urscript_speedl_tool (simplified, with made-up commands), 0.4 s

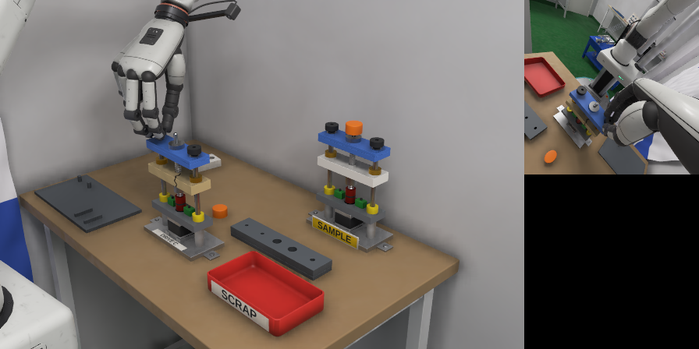R -196 432 1145, -1 100 1, -50 0 -86, 14, tips 23 51 176, 34 86 177, 8 86 177, -14 58 85, -30 58 76. Base. Camera 651, 0 42 91, 100 1 0

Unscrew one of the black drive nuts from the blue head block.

speedl(in_tool([-0.008, 0.002, 0.000, 0.00, 0.01, -2.03]), a=5)
rq_move(255)
set_thumb([0.000, 0.000, 0.000])
set_index([0.000, 0.000, 0.000])
set_middle([0.000, 0.000, 0.000])
set_ring([-0.002, 0.002, -0.006])
set_little([-0.002, 0.003, -0.007])
set_base([0.000, 0.000, 0.000])
